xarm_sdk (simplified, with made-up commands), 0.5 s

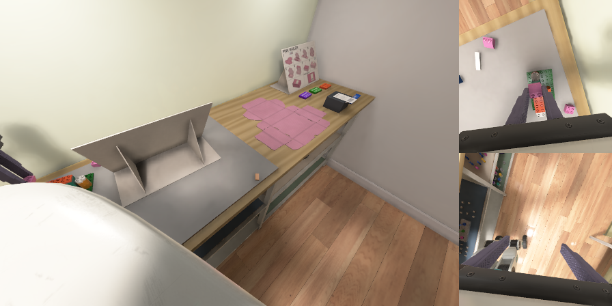R 331 -362 306, 0 0 -100, -16 -99 0, 128. L 72 760 135, 1 0 -100, 55 83 0, 31. Base. Head 30 46. Camera 140 40 564, 60 35 -72, 50 -87 0
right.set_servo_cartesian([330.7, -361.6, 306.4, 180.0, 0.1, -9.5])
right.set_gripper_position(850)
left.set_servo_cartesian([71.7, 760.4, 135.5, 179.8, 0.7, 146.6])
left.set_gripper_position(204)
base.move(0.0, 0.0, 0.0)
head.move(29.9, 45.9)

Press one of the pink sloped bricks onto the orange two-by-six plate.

right.set_servo_cartesian([330.5, -361.5, 306.5, 180.0, 0.1, -9.5])
left.set_servo_cartesian([79.5, 757.0, 126.5, 180.0, 15.5, 146.2])
left.set_gripper_position(7)
head.move(29.8, 45.9)
